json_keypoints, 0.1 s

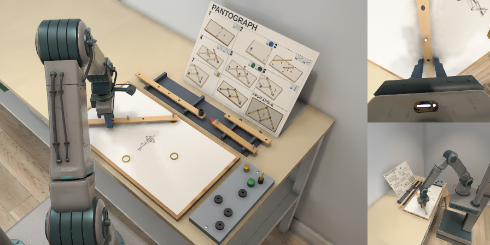R 414 330 834, 0 1 -100, -72 -69 0, 29. Camera -96 -452 1853, 49 44 -76, 65 -76 -2
{"arm": {"points": [413.7, 329.8, 953.8, 431.5, 347.4, 833.9, 396.1, 313.5, 833.7]}}

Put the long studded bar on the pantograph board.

{"arm": {"points": [413.7, 329.7, 953.7, 433.4, 349.1, 833.9, 394.4, 311.7, 833.6]}}
